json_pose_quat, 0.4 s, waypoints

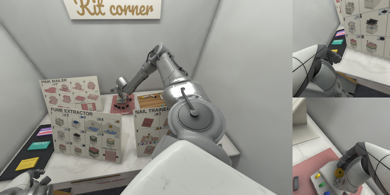R 714 -479 67, 0 -2 -100, 91 -42 1, 31, tips 15 26 134, 25 74 135, 6 74 135, -11 44 72. L 469 134 133, 0 0 -100, -100 0 0, 104, tips 9 10 133, 25 -112 135, 6 -113 135, -11 -113 131. Base. Head -53 41. Camera 106 -69 660, 45 -60 -66, -79 -61 0
{"right": {"position": [0.714, -0.479, 0.067], "rotation": [0.007, 0.844, 0.536, -0.005], "gripper": 0.031, "thumb": [0.015, 0.026, 0.134], "index": [0.025, 0.074, 0.135], "middle": [0.006, 0.074, 0.135], "ring": [-0.011, 0.044, 0.072]}, "left": {"position": [0.469, 0.134, 0.133], "rotation": [0.000, 0.707, -0.707, -0.001], "gripper": 0.104, "thumb": [0.009, 0.010, 0.133], "index": [0.025, -0.112, 0.135], "middle": [0.006, -0.113, 0.135], "ring": [-0.011, -0.113, 0.131]}, "base": [0.000, 0.000, 0.000], "head": [-0.919, 0.720]}

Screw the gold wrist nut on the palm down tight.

{"right": {"position": [0.713, -0.479, 0.067], "rotation": [0.004, 0.533, 0.846, 0.001], "thumb": [0.014, 0.026, 0.134]}, "left": {"position": [0.468, 0.134, 0.133]}, "base": [0.000, 0.000, -0.001], "head": [-0.917, 0.721]}
